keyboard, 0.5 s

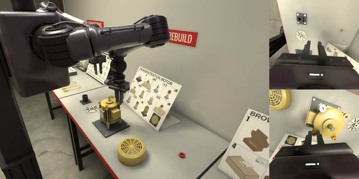R -78 458 802, 0 100 0, -86 0 50, 17. L -249 394 1091, 0 100 0, 78 0 63, 26. Base. Camera 635, 1 43 90, 100 -2 0

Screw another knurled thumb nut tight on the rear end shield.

R> e63 x17
